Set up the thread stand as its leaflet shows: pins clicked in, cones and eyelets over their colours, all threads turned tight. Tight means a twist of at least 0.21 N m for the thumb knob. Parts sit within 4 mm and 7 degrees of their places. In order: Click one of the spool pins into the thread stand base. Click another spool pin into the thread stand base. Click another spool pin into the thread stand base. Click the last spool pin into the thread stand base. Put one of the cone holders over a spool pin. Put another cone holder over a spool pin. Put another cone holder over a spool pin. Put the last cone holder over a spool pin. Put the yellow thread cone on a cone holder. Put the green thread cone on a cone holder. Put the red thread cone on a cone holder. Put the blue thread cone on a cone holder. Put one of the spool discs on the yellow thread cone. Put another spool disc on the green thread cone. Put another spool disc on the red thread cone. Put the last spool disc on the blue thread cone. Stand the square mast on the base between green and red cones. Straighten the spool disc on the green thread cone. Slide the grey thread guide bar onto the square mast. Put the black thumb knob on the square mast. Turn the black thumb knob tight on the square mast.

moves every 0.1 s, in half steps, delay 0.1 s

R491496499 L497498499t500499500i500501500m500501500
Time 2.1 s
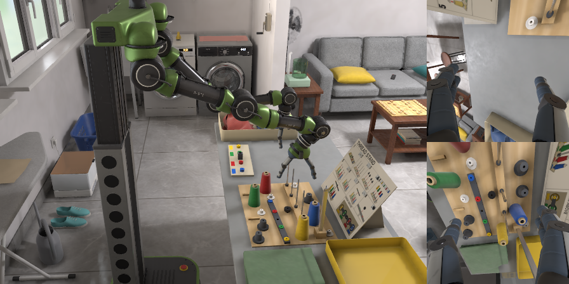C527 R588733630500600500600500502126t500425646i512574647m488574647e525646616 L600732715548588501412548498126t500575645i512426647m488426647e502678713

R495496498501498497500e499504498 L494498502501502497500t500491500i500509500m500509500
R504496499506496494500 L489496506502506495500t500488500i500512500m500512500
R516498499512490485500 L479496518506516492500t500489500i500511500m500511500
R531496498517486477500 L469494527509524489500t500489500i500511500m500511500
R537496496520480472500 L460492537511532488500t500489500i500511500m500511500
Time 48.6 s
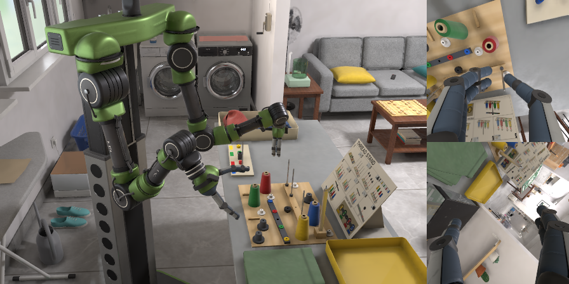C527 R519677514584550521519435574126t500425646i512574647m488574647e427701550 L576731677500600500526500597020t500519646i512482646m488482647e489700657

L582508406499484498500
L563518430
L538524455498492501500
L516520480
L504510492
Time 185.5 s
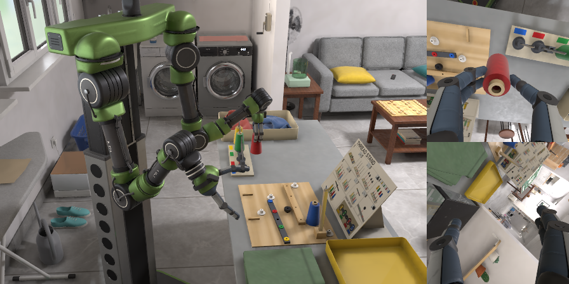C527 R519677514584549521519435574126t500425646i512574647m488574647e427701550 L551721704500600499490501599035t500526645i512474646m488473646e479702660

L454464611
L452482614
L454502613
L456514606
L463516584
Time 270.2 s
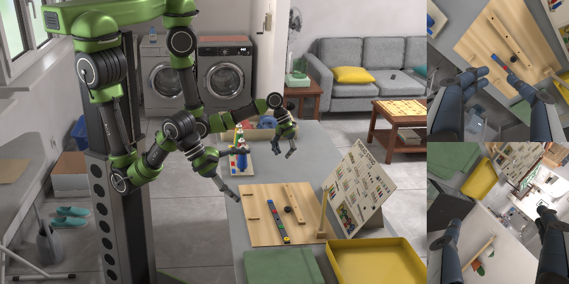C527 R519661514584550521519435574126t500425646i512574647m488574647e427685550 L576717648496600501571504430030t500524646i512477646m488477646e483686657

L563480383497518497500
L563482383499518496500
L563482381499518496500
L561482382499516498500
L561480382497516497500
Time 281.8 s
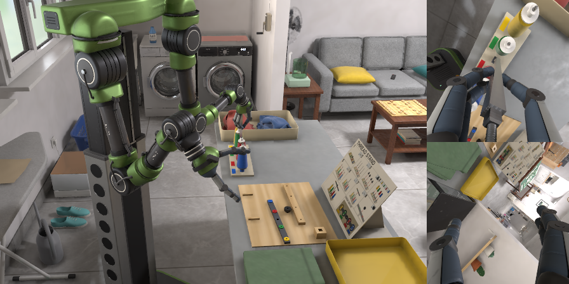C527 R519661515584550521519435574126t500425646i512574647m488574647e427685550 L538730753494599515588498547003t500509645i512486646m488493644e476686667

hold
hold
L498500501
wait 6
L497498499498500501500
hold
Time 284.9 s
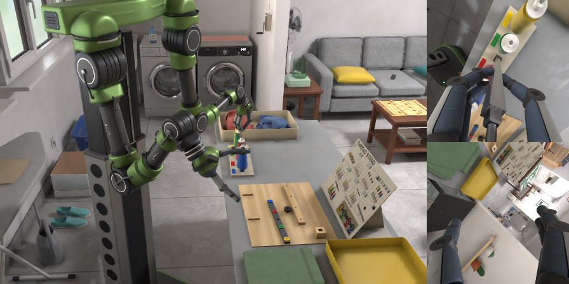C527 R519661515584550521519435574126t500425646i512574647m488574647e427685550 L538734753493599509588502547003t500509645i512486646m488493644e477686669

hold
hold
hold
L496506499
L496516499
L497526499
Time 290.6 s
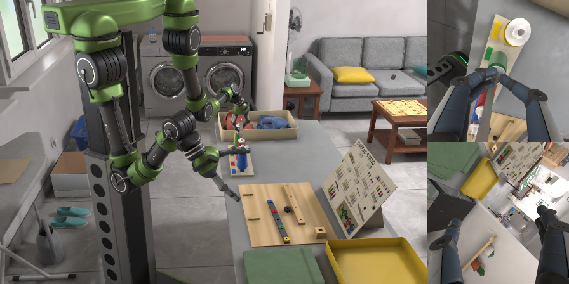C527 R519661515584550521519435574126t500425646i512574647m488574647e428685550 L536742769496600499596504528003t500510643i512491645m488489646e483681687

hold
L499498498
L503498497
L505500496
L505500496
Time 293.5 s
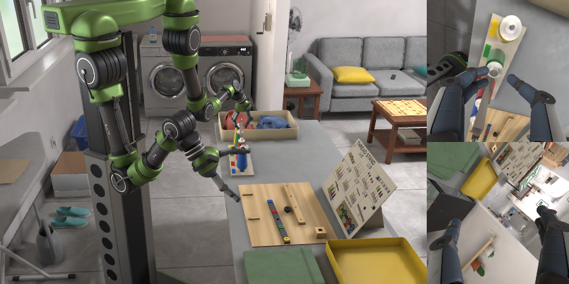C527 R519661515584550521519435574126t500425646i512574647m488574647e428685550 L539735767497600499597504525031t500524646i512476646m488477646e484681687

L564454489500540500500
L566472482498544501500
L560480473498544501500
L546486461499544498500
L528492446499544498500
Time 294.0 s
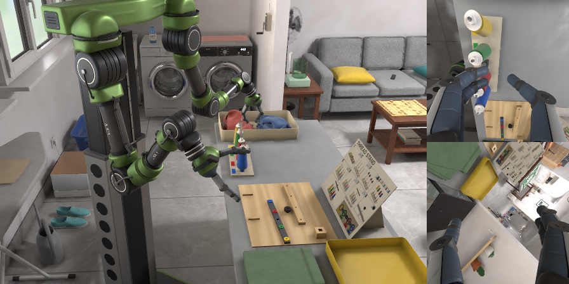C527 R519661515584550521519435574126t500425646i512574647m488574647e428685550 L552727764496600500600504495032t500525646i512476646m488476646e490677692

L514494436499544498500
L507496428497546499500
L501498423497546499500
L499500422497546499500
L496500421500544500500
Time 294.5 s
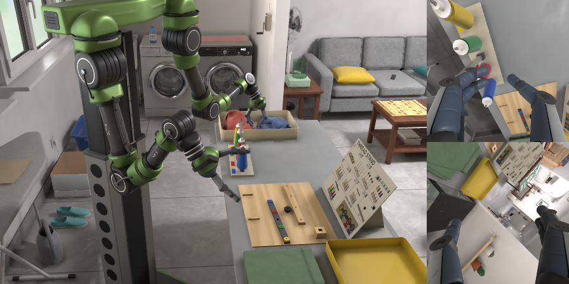C527 R519661514584550521519435574126t500425646i512574647m488574647e427685550 L556726749497600500592503462032t500525646i512476646m488476646e491679688

L495500419500544500500
L495500417498544501500
L495500419497544499500
L495500419497544499500
L495500419497544499500
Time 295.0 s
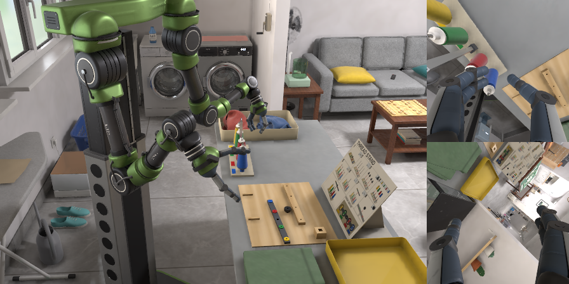C527 R519661515584550521519435574126t500425646i512574647m488574647e427685550 L555727732498600501575502433032t500525646i512476646m488476646e488682679

L495506419498544501500
L497512423498542501500
L497522442500532500500
L497528461500520500500
L496524482500510500500
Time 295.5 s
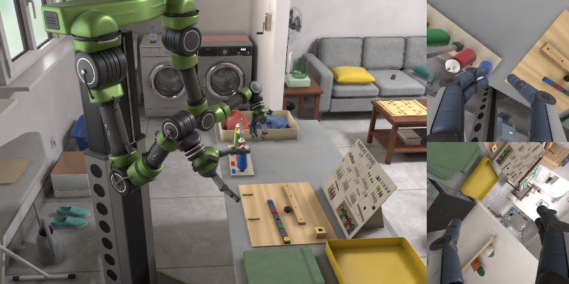C527 R519661515584550521519435574126t500425646i512574647m488574647e427685550 L555729717498600501553502415032t500525646i512476646m488476646e485684673

L497512492
hold
hold
hold
B500501499
B497503493
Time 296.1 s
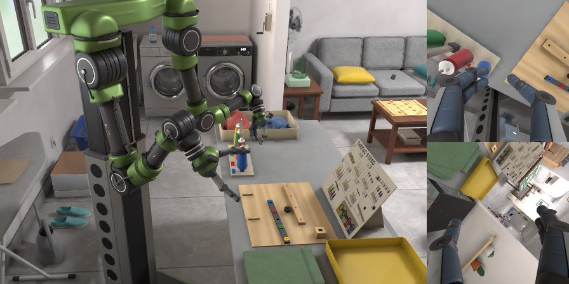C527 R519661515584550521519435574126t500425646i512574647m488574647e427685550 L555732715498600501549502413032t500525646i512476646m488476646e484684671

B492507482
B486512468
B481518455
B477522444
B474526436
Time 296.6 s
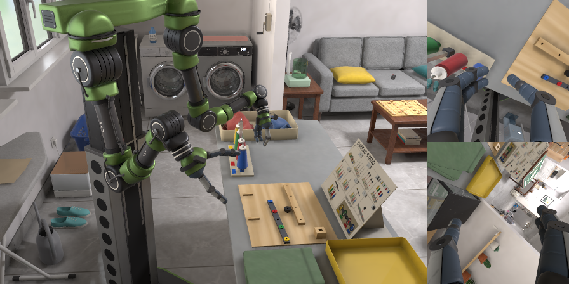C527 R508662513586550514526435572126t500425646i512574647m488574647e419685557 L561732709498600502542502409032t500525646i512476646m488476646e487684673

B471529429
B469531425
B469531423
B470531424
B471529427
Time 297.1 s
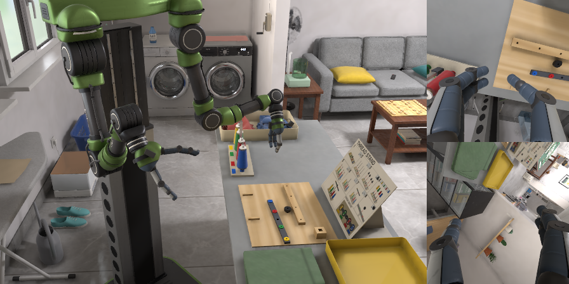C527 R473661516586549492543435563126t500425646i512574647m488574647e400685581 L575732693498600502517502401032t500525646i512476646m488476646e494684676

B473527432
B476524440
B480520451
B485514463
L497498499 B490509476
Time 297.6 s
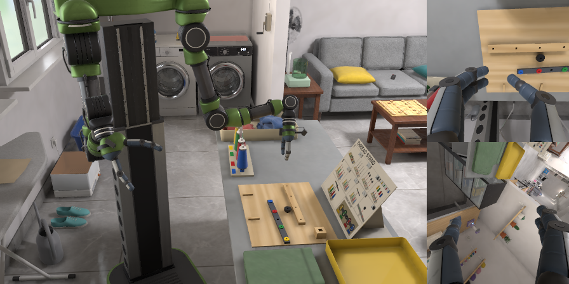C527 R444661527582549471557435551126t500425646i512574647m488574647e388685606 L585732674499600502493502400032t500525646i512476646m488476646e502684676

B496504489
hold
hold
hold
L499500503498500501500
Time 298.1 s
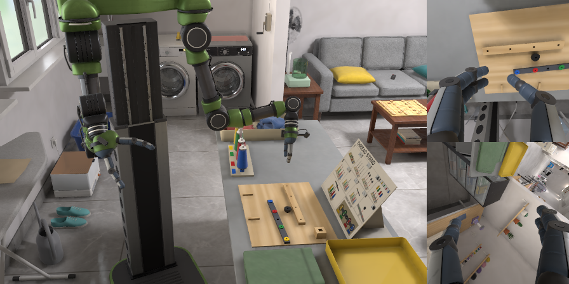C527 R439662528581550468559435548126t500425646i512574647m488574647e386685611 L586732670499600502489502401032t500525646i512476646m488476646e503684676

hold
hold
hold
hold
hold
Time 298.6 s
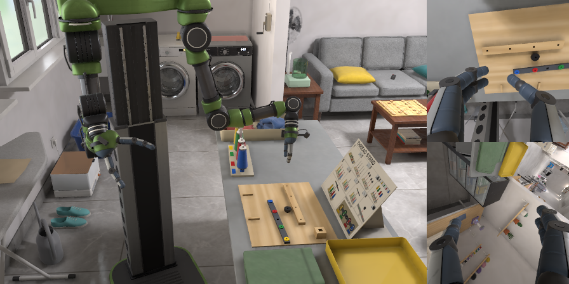C527 R439661529581550468559435548126t500425646i512574647m488574647e386685611 L586732670498600502489501401032t500525646i512476646m488476646e503684676

L496502493500504500500
L493506486501512497500
L488516470503522497500
L483522457504532494500
L479528446504538494500
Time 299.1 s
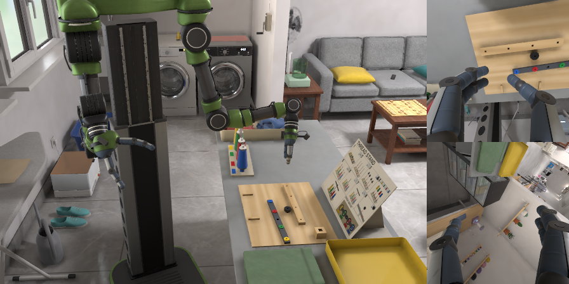C527 R439661529581550468559435548126t500425646i512574647m488574647e386685611 L585734667499600503483502401032t500525646i512476646m488476646e503684675

L477528440502542495500
L479530439502542495500
L480530441502542495500
L480530441502542495500
L478530442501544496500
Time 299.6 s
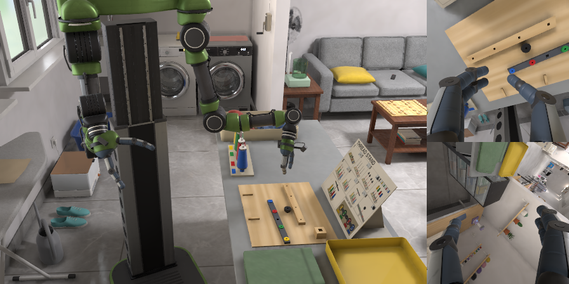C527 R439661529581550468559435548126t500425646i512574647m488574647e386685611 L581740655505600505455506411032t500525646i512476646m488476646e500685672

L478530442501544497500
L480530441499542498500
L480530441500542500500
L480528441500542500500
L480528441500544500500
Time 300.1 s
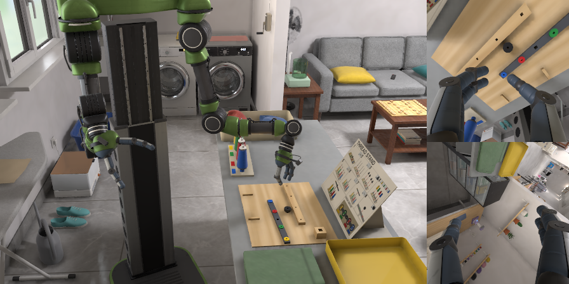C527 R439661529581550468559435548126t500425646i512574647m488574647e386685611 L577747642508600504429508430032t500525646i512476646m488476646e501685669

L480528441498544501500
L480530443499542503500
L480530443499542504500
L482530443499542504500
L482532441498542507500
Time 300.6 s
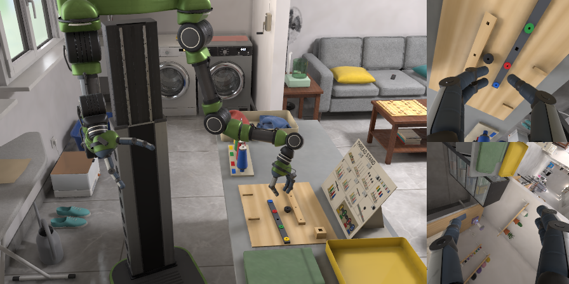C527 R439661529581550468559435548126t500425646i512574647m488574647e386685611 L573754629508600501410507457032t500525646i512476646m488476646e504684665

L482538443499542509500
L482542447499538511500
L486542460501528508500
L492536477500516506500
L495524491
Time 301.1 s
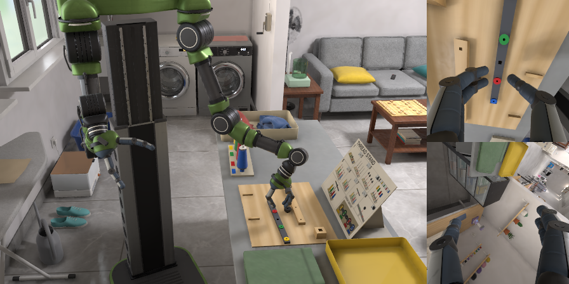C527 R439661529581550468559435548126t500425646i512574647m488574647e386685611 L570762618502600500402502483032t500525646i512476646m488476646e513680657

hold
hold
hold
hold
hold
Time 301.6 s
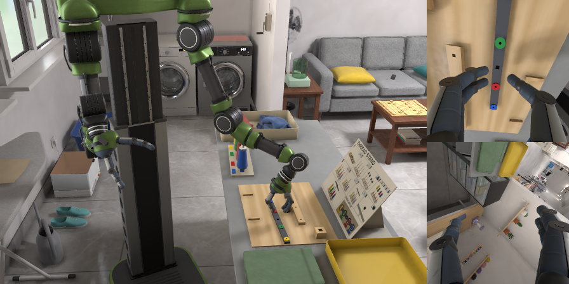C527 R439661529581550468559435548126t500425646i512574647m488574647e386685611 L569766616500600500401500487032t500525646i512476646m488476646e515679656

hold
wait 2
L499510503500502500500
L499524503
L501544502
L501556502
